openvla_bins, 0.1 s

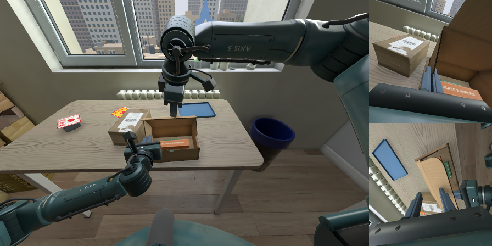R -33 -52 413, -11 51 86, -10 85 -52, 42. L -146 61 497, -12 -38 92, 99 -11 9, 2. Base. Head -8 38. Camera 449, 0 -79 -61

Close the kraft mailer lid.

125 134 131 125 124 114 100 128 128 128 128 128 128 1 128 128 128 128 128
